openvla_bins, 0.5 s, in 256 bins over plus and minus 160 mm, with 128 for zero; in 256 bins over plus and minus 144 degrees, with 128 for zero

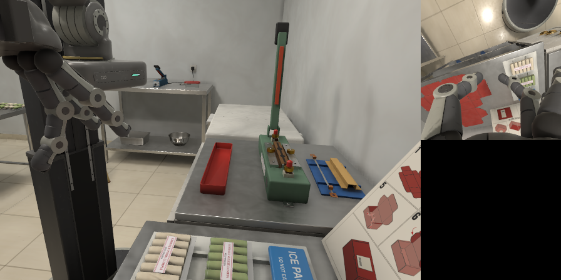R -211 23 280, -3 95 32, 48 -26 84, 33, tips 0 -29 176, 30 125 157, 0 27 178, -30 125 157. Base. Camera 366, 3 -95 -32

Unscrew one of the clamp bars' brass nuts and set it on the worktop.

128 128 128 128 128 128 54 128 128 128 128 128 128 128 128 128 128 128 128 137 129 141
